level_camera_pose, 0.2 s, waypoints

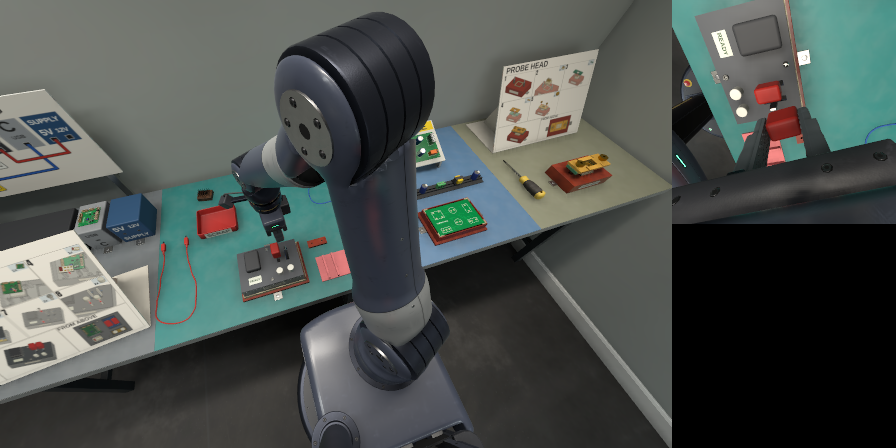R -153 585 359, 0 100 0, -39 0 92, 34. Base. Head -17 57. Camera 732, 0 84 55, 100 0 0
R462646340500600500461500592034 B500500500 E500500

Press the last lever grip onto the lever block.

R464650336500600500469500595000
